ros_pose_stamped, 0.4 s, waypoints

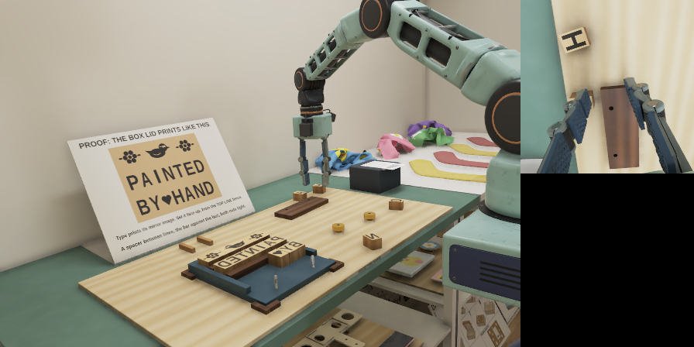R 627 -225 74, -1 0 -100, -98 -22 1, 48. Base. Camera -134 728 379, 70 -68 -22, -71 -70 -8
pose: {position: {x: 0.6269, y: -0.2252, z: 0.0737}, orientation: {x: 0.781, y: -0.624, z: -0.005, w: 0.001}}
gripper: {position: 0.0481}
base: {forward: 0.0000, left: 0.0000, turn_left: 0.000}

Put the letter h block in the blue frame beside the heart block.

pose: {position: {x: 0.6614, y: -0.2865, z: 0.0650}, orientation: {x: 0.791, y: -0.611, z: 0.000, w: 0.002}}
base: {forward: -0.0002, left: 0.0001, turn_left: 0.000}
